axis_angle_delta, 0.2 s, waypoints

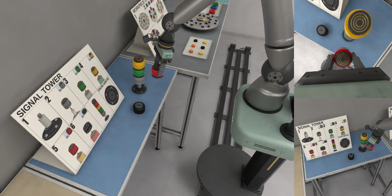R 511 42 140, 16 11 -98, 58 -82 1, 54. Camera 282 805 736, 25 -67 -70, -93 -36 1

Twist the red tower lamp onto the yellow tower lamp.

position: 0.3 0.2 5.6; rotation: -0.01 0.02 1.00 21.3; gripper: 4.9
